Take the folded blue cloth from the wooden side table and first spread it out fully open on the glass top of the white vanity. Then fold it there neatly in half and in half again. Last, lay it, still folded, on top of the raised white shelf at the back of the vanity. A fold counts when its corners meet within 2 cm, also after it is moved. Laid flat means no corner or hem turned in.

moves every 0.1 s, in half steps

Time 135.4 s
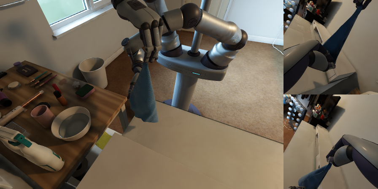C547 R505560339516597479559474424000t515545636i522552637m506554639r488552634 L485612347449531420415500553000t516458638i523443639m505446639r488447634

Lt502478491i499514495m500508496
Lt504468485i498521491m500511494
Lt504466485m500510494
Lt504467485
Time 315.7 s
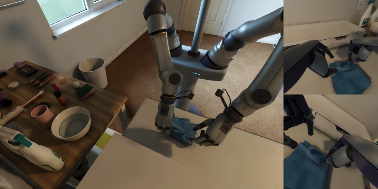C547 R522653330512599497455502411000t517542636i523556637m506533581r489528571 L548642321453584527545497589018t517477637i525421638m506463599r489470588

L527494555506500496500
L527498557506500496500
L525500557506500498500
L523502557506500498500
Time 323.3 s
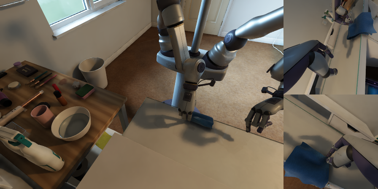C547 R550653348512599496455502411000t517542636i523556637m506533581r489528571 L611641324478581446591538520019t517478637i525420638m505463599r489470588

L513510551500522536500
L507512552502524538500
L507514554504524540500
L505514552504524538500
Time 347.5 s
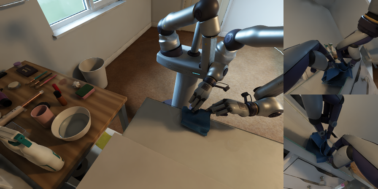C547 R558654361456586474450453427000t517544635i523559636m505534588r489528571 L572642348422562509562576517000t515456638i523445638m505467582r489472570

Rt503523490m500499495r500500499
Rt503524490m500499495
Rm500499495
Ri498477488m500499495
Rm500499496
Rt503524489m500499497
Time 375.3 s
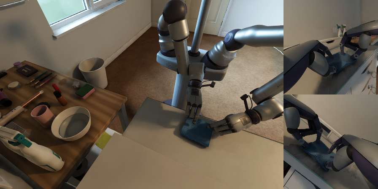C547 R554653347487590458474456414009t517530636i525574638m505536598r489531588 L574653334433573512565550557007t519468636i525426638m506463599r489469588

Lt497504501
Lt497505501
Rt500497501 Lt496506501
Lt496507501
R500500500 L500500502t495508501
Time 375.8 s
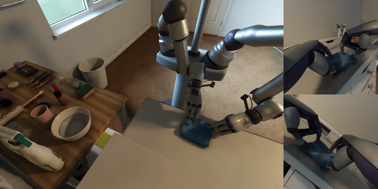C547 R554653347487590458474456414009t517530637i525574638m505536598r489531588 L574653334433574513566550557007t519468636i525426638m506463599r489469588

R500486500t499496500 L502486502
R502468498 L508470506498500502500t495509502
R504456492 L519470515490502505500
R507460484t500501500 L533480524480502509500t501499500
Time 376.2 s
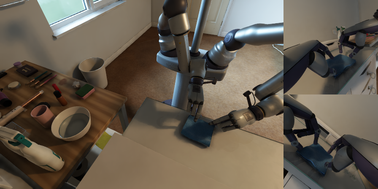C547 R555646346487590458474456414012t516526637i525574638m506536598r489531588 L577648336432573509565554554016t513477638i525426638m505463599r489469588

R514474467 L542488534473504513500t503495499
R518490453 L546492538473504513500
R521500451 L540494532477504511500
R518500459 L529494523482504509500
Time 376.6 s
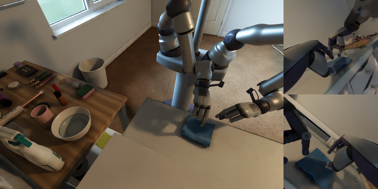C547 R559644336487590458474456414011t516528637i525574638m505536598r489531588 L586646343426567497561568541011t516473637i525426638m505463599r489469588

R511500477 L515498511
L504500504498502502500
hold
hold
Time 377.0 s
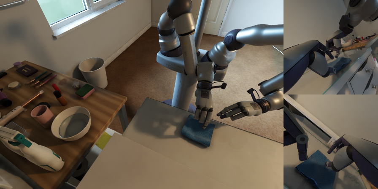C547 R560644334487590458474456414011t516528637i525574638m506536598r489531588 L587646344425566496560571538011t516472637i525426638m506463599r489469588

R502512494494504502500 L502504504500498504500t500503500i500496500
R505524490490506503500 L503510510500494508500t500506500i500493500
R506532492490504503500 L505514514501492510500
R502530496494502502500 L505516518499492512500
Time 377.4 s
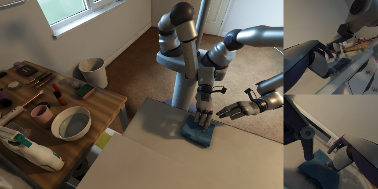C547 R561649333484587453473451417011t516528637i525574638m505536598r489531588 L588648346421561492554574541020t516478637i525420638m506463599r489469588

R502528498 L507522518499490516500
R502524500 L503524518499488516500
R504516508 L499526512499490514500
R505504514 L496528508499492514500
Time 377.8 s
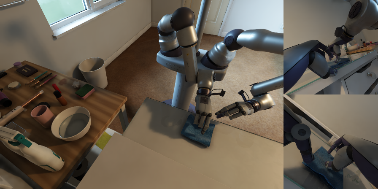C547 R561653334484587453473450418009t516530636i525574638m506536598r489531588 L588653349416552485541580544021t516478637i525419638m505463599r489469588

R509502518 L494528504499492512500
R511502519 L492526504499492510500
R511502521 L494522502499494510500
R509502518500502500500t500497501 L496518502500494508500
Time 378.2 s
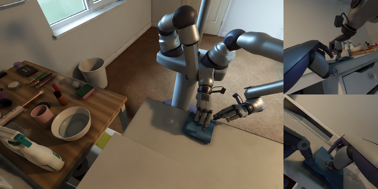C547 R563653338484587453472450418008t516530636i525574638m506536598r489531588 L587658350413545480532583545021t516478637i525419638m505463599r489469588

R505502510 L498510502
R502502504t500496501
hold
hold
R504502506500496500500t500495500 L494502498t500503500i500497500
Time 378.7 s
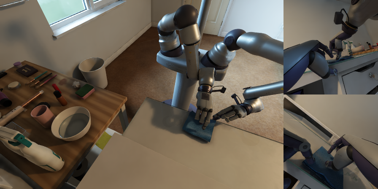C547 R564653339484587453472450418008t516530637i525574638m505536598r489531588 L586658350413544479531583546021t516478637i525419638m505463599r489469588

R507502512500492500500 L490502497t500505500i500496500
R509502516500490500500t500494501 L488502497
R511502521500490500500 L488502499
R511504521500490500500 L488502499
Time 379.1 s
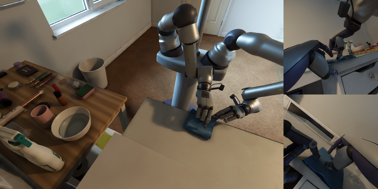C547 R566653342487586452477450417010t516528637i525574638m505536598r489531588 L584659349413544479531583546027t516483637i526415638m506463599r489469588

R511504521500490500500t501495501 L488500497
R511504519500490500500 L488500497
R509504516502492500500 L490502497
hold
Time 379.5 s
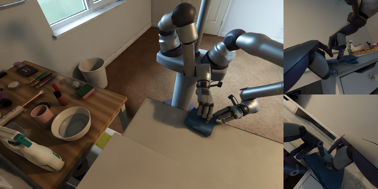C547 R568653346490587451483450415010t517529637i525574638m505536598r489531588 L582659349413544479531583546027t516483637i526415638m505463599r489469588

R500504504500498500500 L498500500
hold
R500504500
Rt499494501
hold
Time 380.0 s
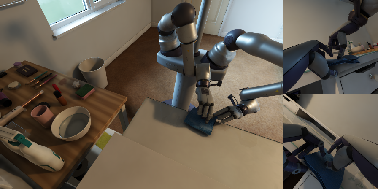C547 R568653347490586451484450415010t517529637i525574638m506536598r489531588 L581659349413544479531583546027t516483637i526415638m506463599r489469588

R500504498502500500500
R498504496514500497500 L502500498
R496506494526500495500 L504500498
R494508492532500494500 L506500498
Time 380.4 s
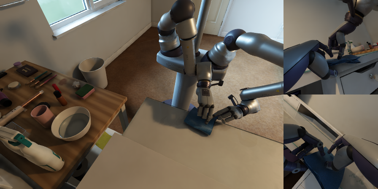C547 R568653346492592462483461409010t517529637i525574638m505536598r489531588 L582659349413544479531583546027t516483637i526415638m506463599r489469588

R495508490532500494500 L506500498
R495508490534500494500t499493500
R497508490536500494500
R498508492532500494500t498494500
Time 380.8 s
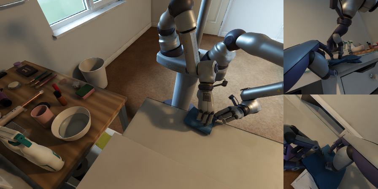C547 R567655345497599487481487403013t517526637i525574638m506536598r489531588 L583659349413544479531583546027t516483637i526415638m505463599r489469588

R500508492526498493500
R500504496516492497500t500502500i500497499
R502502498504486500500t501508499i500493498m500499497r500499497
R504502500500484500500t501513498i499489497m500498495r500498495
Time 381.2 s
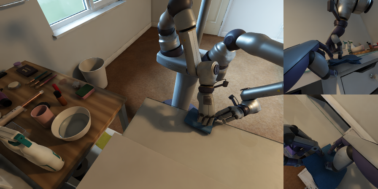C547 R568656345499600497488497401006t517529636i524569637m506536597r489530586 L583659349413544479531583546027t516483637i526415638m506463599r489469588

R504500500500482500500t501512498i499490498m500498495r500499495
R504500500498482500500t501506499i500495499m500498495r500499495
R502500500498486500500t500492502i501510503m500502505r500501505
R500500500500492500500i501512503
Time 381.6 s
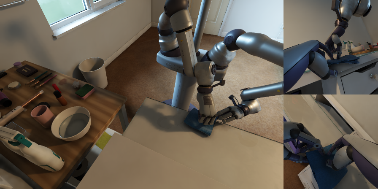C547 R569656345500600497499497400001t517534636i524568637m505535596r489530585 L583659349413544479531583546027t516483637i526415638m506463599r489469588

Rt499491502
Rt499494501i500504501
Rt499494501
Ri500502500
Ri500502500
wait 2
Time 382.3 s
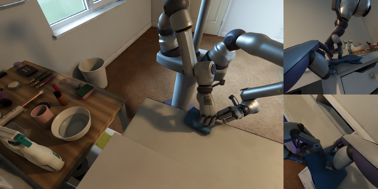C547 R569655345500600497500497400011t516528637i525574638m506537599r489530589 L582659349413544479531583546027t516483637i526415638m505463599r489469588

R500504498506500500500
R500506498510500501500
R502506498510500501500
R502508500508498500500
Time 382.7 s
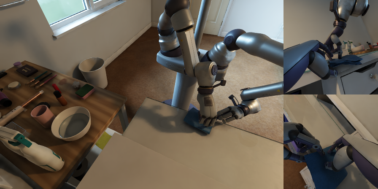C547 R569655344500600502500502400012t516526637i524574638m506537599r489530589 L582659349413544479531583546027t516483637i526415638m505463599r489469588

R502508502506494500500
R502508502504488500500t500500499
R504508502502484500500t500502500
R506508504502482500500t500503500
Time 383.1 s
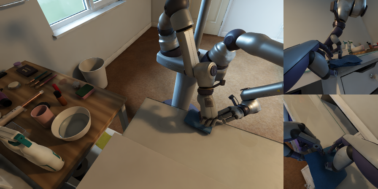C547 R569655344499600504508504400012t516526637i524574638m506537599r489530589 L582659349413544479531583546027t516483637i526415638m506463599r489469588

R506508504502484500500
R504508504502486500500i500502501
hold
hold
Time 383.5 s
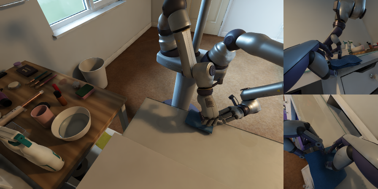C547 R570655345499600504517504402010t516528637i524574638m506537599r489530589 L583659349413544479531583546027t516483637i526415638m505463599r489469588

R500510502
hold
hold
L500502502492500506500
L498502504484500509500
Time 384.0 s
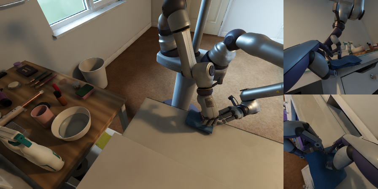C547 R570655345499600504517504402010t516528637i524573638m505537599r489530589 L582659349412541477529586542027t516483637i526415638m506463599r489469588

L494502506484500509500
Ri500503501 L490500505488500507500
L490492503494500504500
L494484502
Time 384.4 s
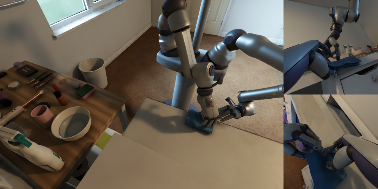C547 R570655345499600504517504402010t516528637i524573638m506537599r489530589 L580658350410536474526590535027t516483637i526415638m506463599r489469588

L498478500
L498476500
Ri500504500 L498480500
L500484500
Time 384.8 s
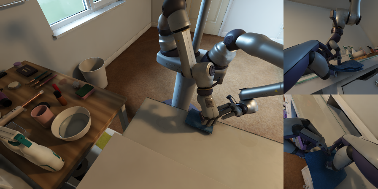C547 R570655345499600504517504402010t516528637i524574638m505537599r489530589 L580653350410536474526590535027t516483637i526415638m506463599r489469588

hold
hold
L500500500
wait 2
Ri500503502 L500502500t501496500i500502500
L502504502t501494500i500504500
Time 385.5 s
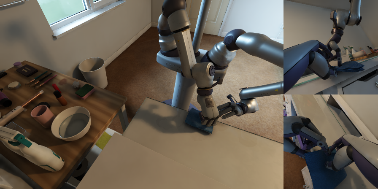C547 R570655345499600504517504402010t516528637i524574638m506537599r489530589 L580653350410536474526590535025t516481637i525416638m506463599r489469588

L504506504t500494500i499504500
Ri500504501 L502506504t500496500i500504500
L502506502t500496500i500504500
L502506502t500496500i500504500
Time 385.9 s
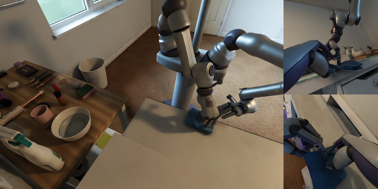C547 R570655345499600504517504402010t516528637i524573639m505537599r489530589 L581654350410536474526590535016t517475637i525422638m506463599r489469588

L502504504t500496500i500504500
Ri500505500 L502504504t500496500i500504500
L502506502t500496500i500504500
L502506502t500496500i500504500
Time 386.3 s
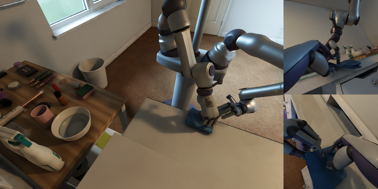C547 R570655345499600504517504402010t516528637i524574638m505537599r489530589 L581655351410536474526590535009t517470637i524427638m506463599r489469588

L502506502t500496500i500504500
L502506502t500496500i500504500
Lt500496500i500504500
L502504502t500496500i500504500
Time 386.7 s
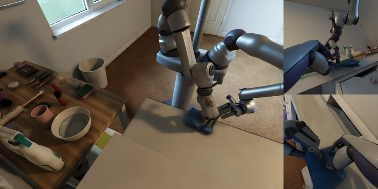C547 R570655345499600504517504402010t516528637i525574638m505537599r489530589 L582656352410536474526590535002t517466637i524432638m505463599r489469588

L502506502t500495500i500504500
L502506502t500495500i500504500
L502506502t500495500i500504500
L502506502t500495500i500504500
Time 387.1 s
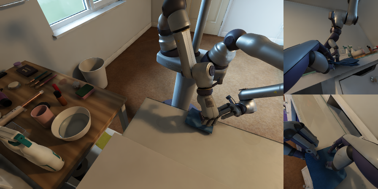C547 R570655345499600504517504402010t516528637i525574638m506537599r489530589 L582657352410536474526590535000t517462637i523437638m505463599r489469588

Lt500494499i500504500
Ri500504502 Lt499493499i499504500
L500500500t499493499i500505500
Li500505500
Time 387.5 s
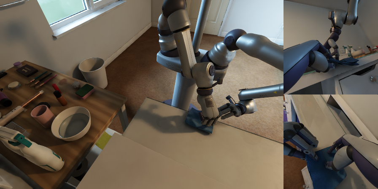C547 R570655345499600504517504402010t516528637i524573639m505537599r489530589 L582658352410536474526590535000t518460638i523440639m506462600r489469588

Lt499492499i499507499
Lt499491499i499508498
Lt499493498i499505498
Ri500505500 Lt500481494i498517494m500502496r500501498
Lt502470488i498528487m500502495r500502495
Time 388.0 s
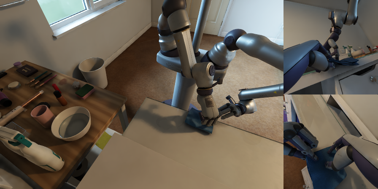C547 R570655345499600504517504402010t516528637i524574639m506537599r489530589 L582658352410536474526590535000t517460639i523442639m505462599r489469587

Lt503463483i497534481m500502495
L500502500m500502495r500501495
Lm500502495r500501495
Lt503464484m500502495r500501495
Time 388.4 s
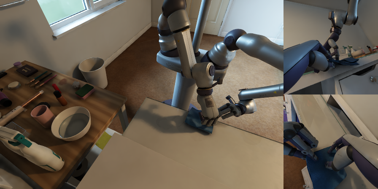C547 R570655345499600504517504402010t516528637i525574638m505537599r489530589 L582658352410535474525590535000t517459638i523443639m505463597r489471581

Lm500502495r500501495
Lm500502495r500501495
R500508504496502500500 Lm500502495r500501495
R498504504482506499500 Lm500502495r500500495
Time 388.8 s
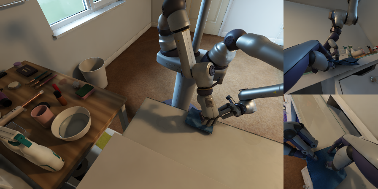C547 R570655345499600502517503401011t516528637i525574638m505537599r489530589 L582658352410535474525590535000t517459638i523443639m506464594r489473574

R496500504474508497500 L500500502500498500500m500502495
R498498502472508495500i500504501 L500500502500492500500m500502495r500499498
R500500500474508497500i500499500 L498500502500486500500m500502495
R500500498480506497500t500500499i500496499 L498500504500482500500m500502495r500500499
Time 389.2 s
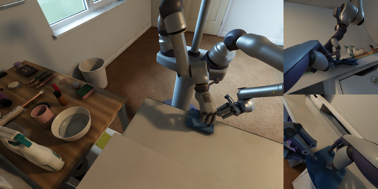C547 R569655344501599483511483402012t516528637i525578639m506537599r489530589 L582657352412535469523590537000t517459638i523443639m505465592r489472571

R502502496488504497500 L500500504500482500500m500502495
R502502494492502498500 L500498504500482500500m500502495
R502496496492504500500i500499500 L498500502500488500500
R498484498492506500500 Lm500501495
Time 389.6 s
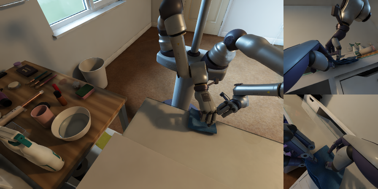C547 R570654343502597476508476403011t516528636i525574638m505537599r489530589 L582657353416535458518590540000t517458638i523443639m506466590r489472570

R496470504486510499500 L500500500
R492456510478516499500 Lm500501495
R492460510480514501500 Lm500501495
R494480506 Lm500501495
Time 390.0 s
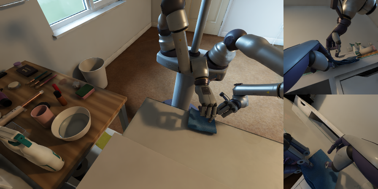C547 R568646344500593464499464407010t517528636i525574638m505537599r489530589 L582657353416535458518590540000t517458638i523443639m505466587r489472570

Lm500501495
Lm500501495
Lm500501495
R502500508496502500500t500493500i501507500 Lm500501495
R501500524492504502500t500487500i501512500 Lm500501495
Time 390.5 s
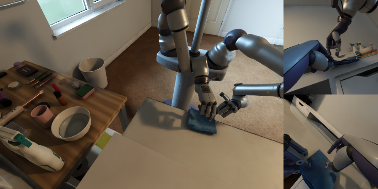C547 R568645345499592462498462408013t516527636i525576638m506537599r489530589 L582657353416535458518590540000t517458638i523443639m506467583r489472570

R500500538490506503500t500483500i501516500
R500500544488508503500t500483500i501516500 Lm500501496
R502502546486508503500 Lm500501496
R502504544486508503500
